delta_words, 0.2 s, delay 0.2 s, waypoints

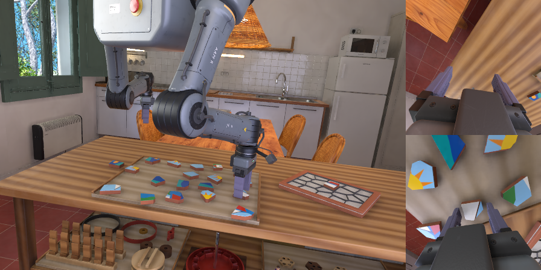R 158 388 881, 0 100 0, 45 0 89, 61. L -284 290 1484, 0 100 0, 26 0 -96, 94. Base. Camera 423, 2 23 97, 100 -7 0

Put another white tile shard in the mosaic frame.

R down 2 away 1 cw 1 close 18 L right 0 B500500500
